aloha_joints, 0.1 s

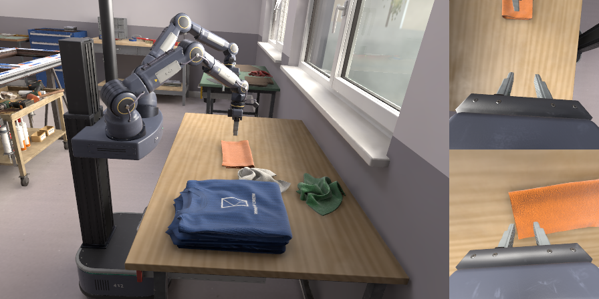R joints -39 73 -15 60 -8 62 38, 532 90 873, -1 -9 -100, -2 -100 9, 39. L joints 23 31 -4 74 6 77 -119, 492 376 1014, 0 -41 -91, -100 2 0, 44. Torso joints 541. Base. Camera 425 -1348 1421, 4 91 -41, 100 -1 7
[0.399, 0.544, -0.072, 1.283, 0.104, 1.352, -2.077, 0.40, -0.679, 1.269, -0.254, 1.044, -0.135, 1.089, 0.669, 0.36, 0.541, 0.000, 0.000, 0.000]

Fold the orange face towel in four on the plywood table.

[0.408, 0.552, -0.069, 1.264, 0.111, 1.371, -2.087, 0.40, -0.682, 1.314, -0.247, 0.988, -0.148, 1.111, 0.641, 0.36, 0.541, 0.000, 0.000, 0.000]
